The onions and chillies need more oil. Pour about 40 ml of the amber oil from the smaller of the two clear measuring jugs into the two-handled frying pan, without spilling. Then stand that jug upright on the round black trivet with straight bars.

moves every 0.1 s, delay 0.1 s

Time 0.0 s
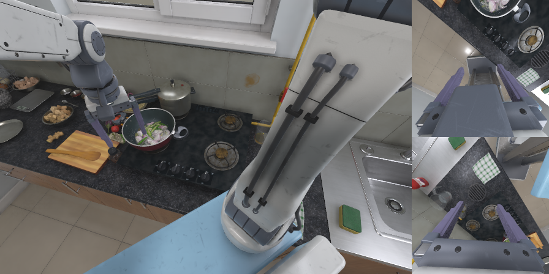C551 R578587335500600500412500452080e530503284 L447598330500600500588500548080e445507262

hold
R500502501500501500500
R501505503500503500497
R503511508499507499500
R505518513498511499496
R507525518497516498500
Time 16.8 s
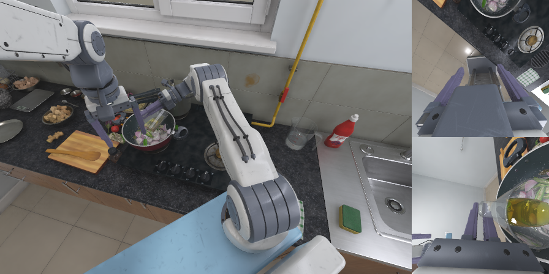C551 R434632389416527453516595526010e504576359 L447598330500600500587500548080e445507262

R503500504
hold
hold
R500499500
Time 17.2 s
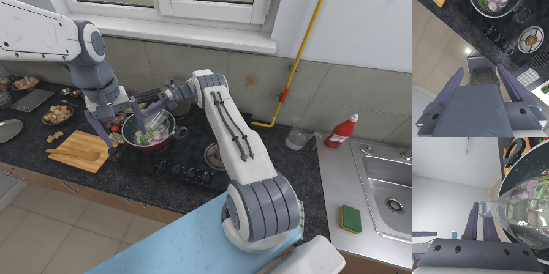C551 R435632390415523452513597522010e504580359 L447598330500600500587500548080e445507262

hold
hold
hold
hold
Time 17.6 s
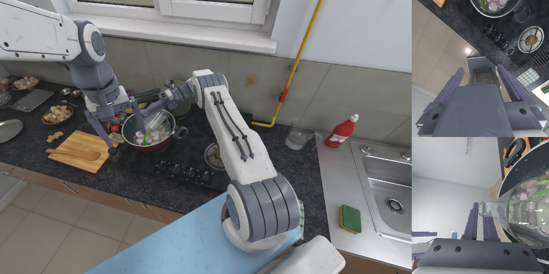C551 R435632390415523452513597522010e504580359 L447598330500600500587500548080e445507262

hold
hold
hold
hold
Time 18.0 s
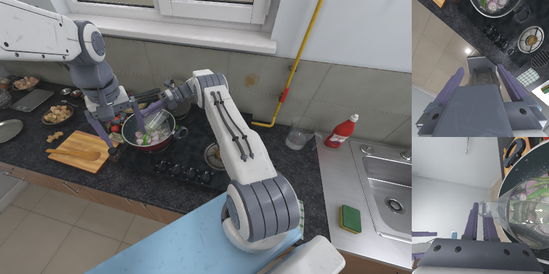C551 R435632390415523452513597522010e504580359 L447598330500600500587500548080e445507262

hold
hold
hold
hold
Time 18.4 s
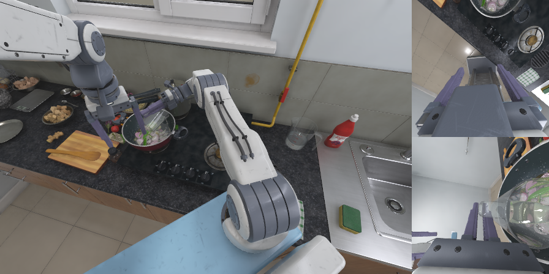C551 R435632390415523452513597522010e504580359 L447598330500600500587500548080e445507262

hold
R499500499
R497500496504500498500
R495500492508500495500
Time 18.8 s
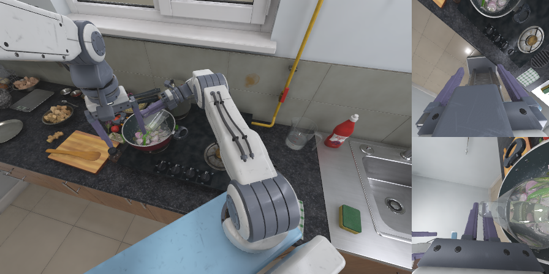C551 R434632390415524453514596523010e504579359 L447598330500600500587500548080e445507262

R492500487514500492500
R491501484517500490500
R491502483518500490500
R493503485516500490500
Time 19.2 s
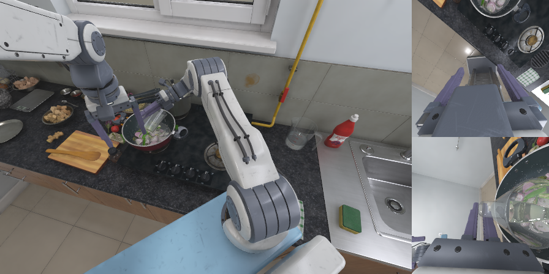C551 R431633385418540459524589540010e501563355 L447598330500600500587500548080e445507262

R496502490511500493500
hold
hold
hold
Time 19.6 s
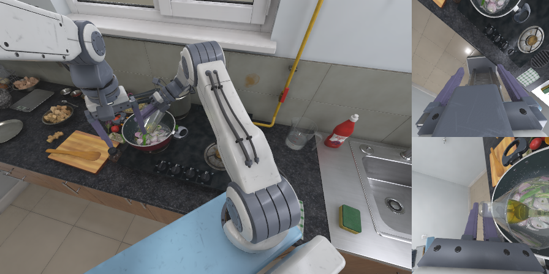C551 R430633382421549463529583548010e499556352 L447598330500600500587500548080e445507262

hold
R499495498502500499500
R498491496505500497500
R499485491510500495500
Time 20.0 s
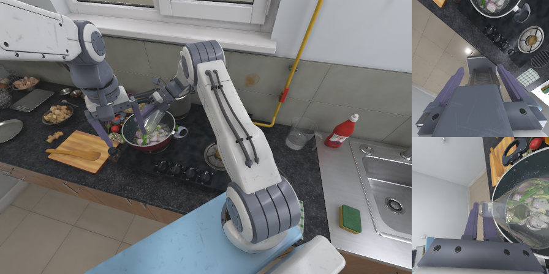C551 R430632382422551464530582549010e499553351 L447598330500600500587500548080e445507262

R501483487514500492500
R506485483517499490500
R510491481519499489500
R515498480520499488500
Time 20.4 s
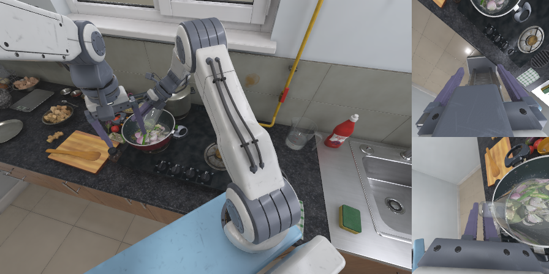C551 R431627377428564475538567563010e498538342 L447598330500600500587500548080e445507262

R520504480520499488500
R523508480520499488500
R526512481520498488500
R528514482520498488500
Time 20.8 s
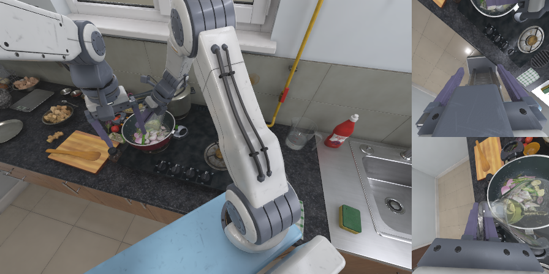C551 R438630370438578491545544577010e499526331 L447598330500600500587500548080e445507262

R532515483520498489500
R535516484519497489500
R538516486519496489500
R539515489516496490500
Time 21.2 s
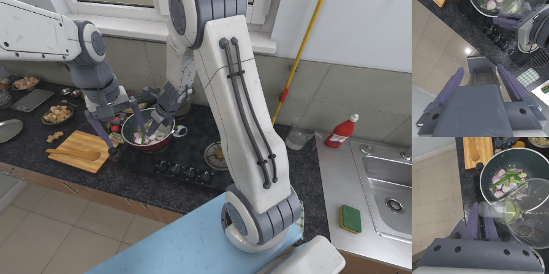C551 R450635364449586509547519586010e501519323 L447598330500600500587500548080e445507262

R541514491514496492500
R545512494512495494500
R550511496511493495500
R557509498509491496500
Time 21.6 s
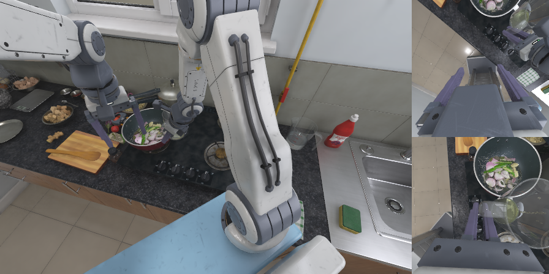C551 R465640361455587520543501590010e506517322 L447598330500600500587500548080e445507262

R562508500507490496500
R565507501505490498500
R566507501503490498500
R566509500501490499500
